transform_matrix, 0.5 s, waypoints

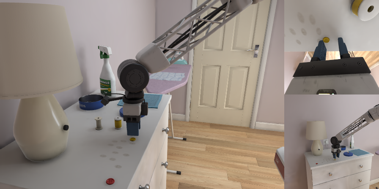R 791 400 34, 0 0 -100, 18 -98 0, 37. Camera 585 1021 376, 26 -91 -32, -96 -27 -1
matrix: 0.985 0.175 -0.002 0.791 0.175 -0.985 -0.001 0.400 -0.002 0.001 -1.000 0.034; gripper: 0.037

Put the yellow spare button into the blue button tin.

matrix: 0.985 0.175 -0.001 0.791 0.175 -0.985 0.000 0.417 -0.001 -0.001 -1.000 0.030
